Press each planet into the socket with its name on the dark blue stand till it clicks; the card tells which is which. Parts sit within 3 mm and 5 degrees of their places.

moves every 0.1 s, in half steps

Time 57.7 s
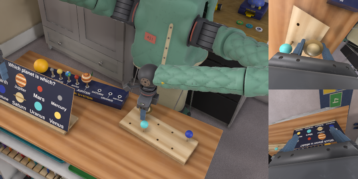C545 R387674442500600500412500547110e377638564 L524735455500600500536500593054e639645415

L500448503500500500490
L480432516e467454510
L456428532e433440509
L435442546e403442502
L422460556e382450501
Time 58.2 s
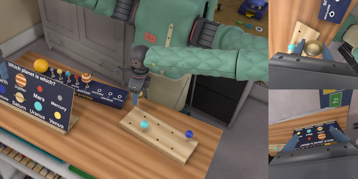C545 R386673442500600500412500547110e377638564 L515720461500600500536500593054e630635417

L416478561e367458502
L416486561e370464505
L414490565e362470512
L412496563e363476516
L414506562e362484519
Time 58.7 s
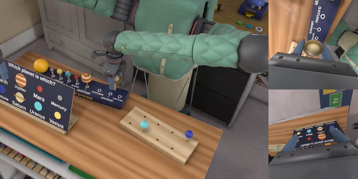C545 R387673442500600500412500547110e377638564 L488716480501600500536500593054e598626419

L417514560e366492521
L428526554e378500522
L444534542e396508520
L468534525
L489526511
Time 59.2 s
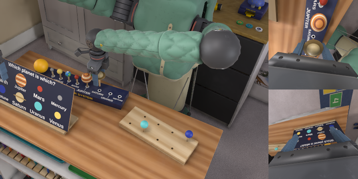C545 R386674442500600500412500547110e377637564 L472724490501600500536500593054e573626423

L502512503
hold
hold
hold
L500502500500498500500
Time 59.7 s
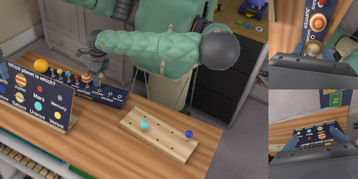C545 R387673442500600500412500547110e377637564 L473725491500600500535500593054e572627423

hold
L502510499
L502524499
L500532500
L502530499
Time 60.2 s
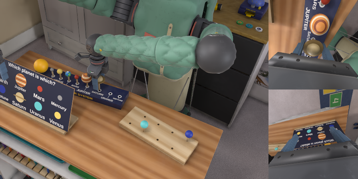C545 R386673442500600500412500547110e377637564 L472729491500600500535500594054e570629422

L503528500e470510503
L503526500e471508505
L503524500e471510505
L503526500
L503530500
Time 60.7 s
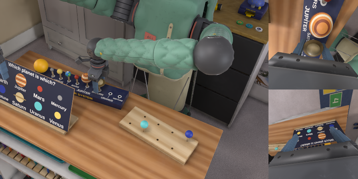C545 R387673442500600500412500547110e377637564 L472734491500600500535500594054e568631422

hold
hold
hold
hold
L503514500
L503500500
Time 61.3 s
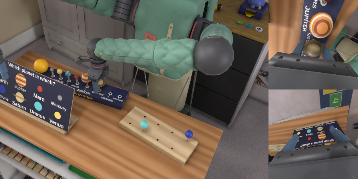C545 R387674442500600500412500547110e377638564 L472734490500600500535500594054e568631422

L503496500
hold
hold
hold
L503496500500500500513
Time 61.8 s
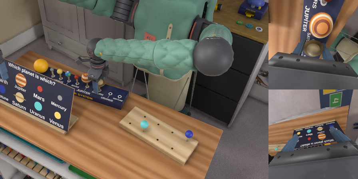C545 R387673442500600500412500547110e377637564 L472734490500600500535500594054e568631422

hold
hold
hold
L503496500
L503482500
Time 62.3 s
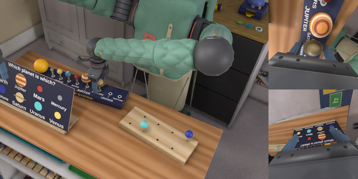C545 R387673442500600500412500547110e377637564 L472733490500600500535500594067e569631422

L503460500e493480513
L505432496e507468515
L513414490e523466513
L535426467e548476500
L555448444e568492490
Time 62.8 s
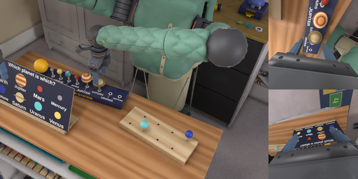C545 R386674442500600500412500547110e377637564 L474718489500600500535500594067e580624423

L565466431e577502485
L567480427e577510485
L568488424e579514487
L567494427e575516489
L569496426e578518492
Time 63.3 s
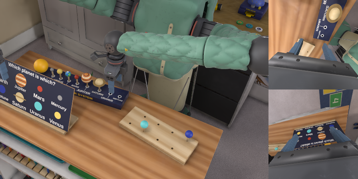C545 R387673442500600500412500547110e377637564 L493711467500600500535500594067e608627418

L570498425e578522495
L573502425e576526496
L570506427e570526499
L567514427e567528501
L566520428e562530502
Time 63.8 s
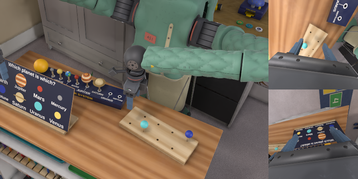C545 R387673442500600500412500547110e377638564 L512712447500600500535500594067e634636417

L559530439e551530501
L547536453e532526498
L529534472
L513524487
L504514499
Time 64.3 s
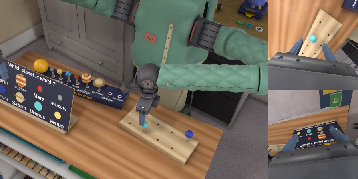C545 R387673442500600500412500547110e377638564 L522719436500600500535500594067e646644417

L503504500
L503500500
hold
L503504500500500500481
L502520499
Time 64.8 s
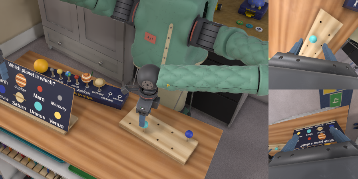C545 R387673442500600500412500547110e377637564 L522721435500600500535500594067e646644417

L502540499
L503552500e476512488
L503554500e473512488
L503542500
L503526500
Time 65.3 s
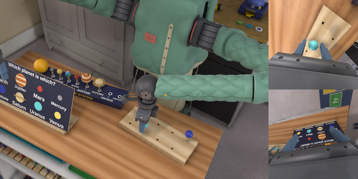C545 R387673442500600500412500547110e377638564 L522733435500600500535500594048e644649415

hold
L503502500
hold
hold
L503500500500500500460
L503500500500500500460
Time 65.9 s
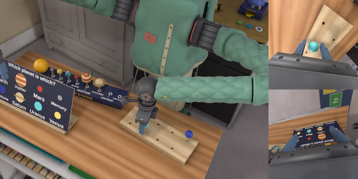C545 R387673442500600500412500547110e377638564 L522734435500600500535500594042e644650414

L503500500500500500460
L503500500500500500490
L503486500500500500490
L503462500500500500490
L493440513e481462508
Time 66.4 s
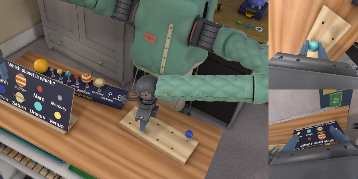C545 R387674442500600500412500547110e377638564 L522731435500600500535500594030e645649415

L477426533e461448508
L460430556e437444504
L448450573e416448500
L441470584e399452498
L440480585e395456499
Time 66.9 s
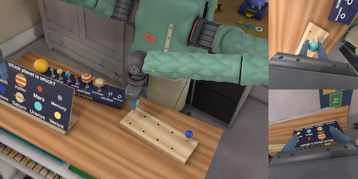C545 R386674442500600500412500547110e377638564 L510716451501600500535500594030e630636416

L441486587e387460502
L441494590e382464506
L439502588e379470508
L438508589e373474513
L444520582e377482515
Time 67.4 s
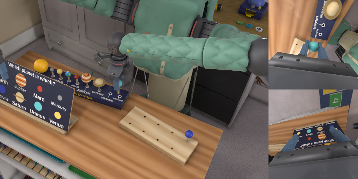C545 R387673442500600500412500547110e377638564 L493715475501600500535500594030e602627418

L455532566e390494512
L469536547e411502509
L486530524
L499520508
L504508502
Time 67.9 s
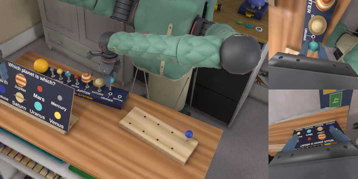C545 R386674442500600500412500547110e377637564 L485722486501600500535500594030e587627420

hold
hold
hold
L502516499
L503532498
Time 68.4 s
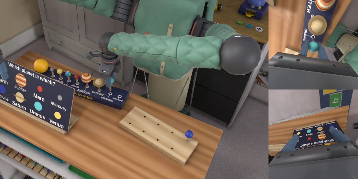C545 R386673442500600500412500547110e377637564 L485724486500600500535500594030e586628419

L503534498
L503528500
L502526503e468506502
L501526502e468506502
L503526500e470510501
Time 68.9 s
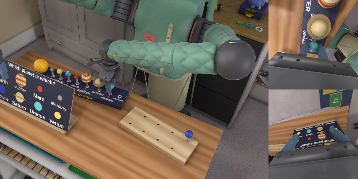C545 R387673442500600500412500547110e377637564 L485732486500600500535500594030e583631418

L503528500e472514499
L502528499
hold
hold
hold
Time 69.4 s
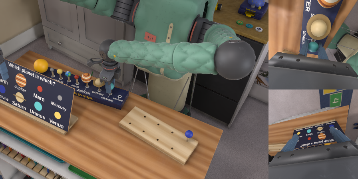C545 R387673442500600500412500547110e377638564 L485732486500600500535500594030e583632418

L503514498
L503500498
L503496498
hold
L503496500
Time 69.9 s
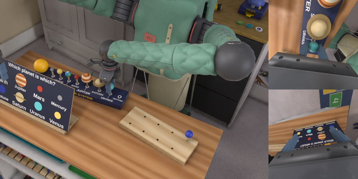C545 R386674442500600500412500547110e377638564 L485732485500600500535500594030e583632418

hold
L503496500500500500517
hold
hold
hold
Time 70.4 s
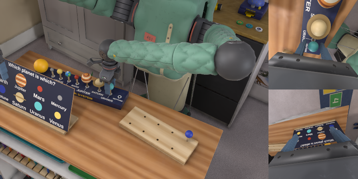C545 R387673442500600500412500547110e377637564 L485731485500600500535500594047e583632418

L503496500
L503480500
L506458498e499478511
L520436490e524470512
L539426475e555472508
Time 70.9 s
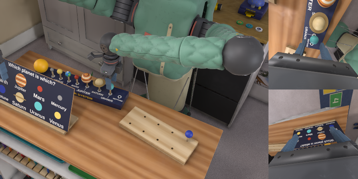C545 R386674442500600500412500547110e377637564 L486723484500600500535500594047e588628419

L564438455e580486501
L581460442e596500496
L586476435e602510494
L586486435e600518498
L586490435e601522502
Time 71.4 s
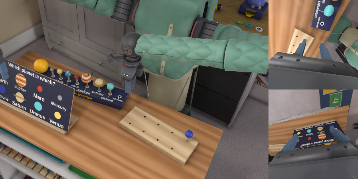C545 R387673442500600500412500547110e377637564 L507712469500600500535500594047e621629418

L591492434e606526506
L591494434e603528511
L592496433e604532516
L592498433e599536519
L589502433e597536523
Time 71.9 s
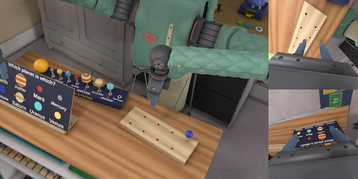C545 R387673442500600500412500547110e377638564 L534711449500600500535500594047e655640423

L586504435e588540525
L588508434e586544529
L589512433e586548532
L586518438e573546532
L578528444e563544529
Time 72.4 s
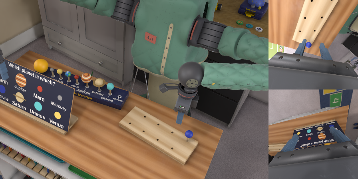C545 R387673442500600500412500547110e377638564 L558714431500600501535500594047e683656432

L561532455e544538521
L539532472e520524510
L519526488e506508501
L505514496e493496495
hold
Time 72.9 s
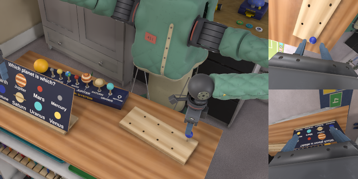C545 R386674442500600500412500547110e377638564 L564720426500600500535500594047e691663437

L503500500
hold
L503504500
L507522499
L510540497
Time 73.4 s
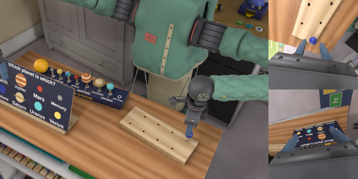C545 R387673442500600500412500547110e377638564 L565722425501600500535500594047e691664437

L509554498
L504558499
L503544500e493502491
L503526500498502501500e492494493
hold
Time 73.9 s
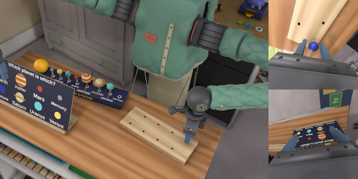C545 R387673442500600500412500547110e377638564 L566735425500600500536500593047e691668436

hold
L501500502
hold
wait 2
L503500500500500500460
L503500500500500500460
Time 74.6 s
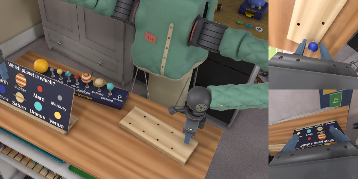C545 R387673442500600500412500547110e377638564 L566735425500600500536500593046e691668436

L503500500501500502460
L503500500501500502464
hold
hold
L502486499
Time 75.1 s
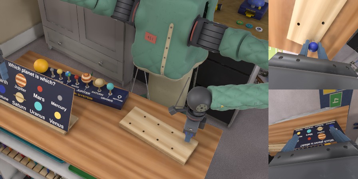C545 R387673442500600500412500547110e377638564 L566735425500600500536500593028e692668436

L502460499
L489440511
L466432531
L444440549e431434467
L427456562e412426459
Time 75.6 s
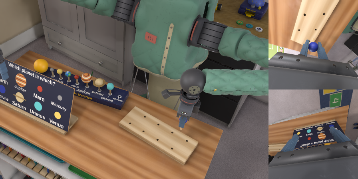C545 R387673442500600500412500547110e377638564 L558720431500600500536500593028e685659433

L421474567e401432455
L418482567e391436455
L417486570e384438459
L420492570e380442464
L416494571e370442467
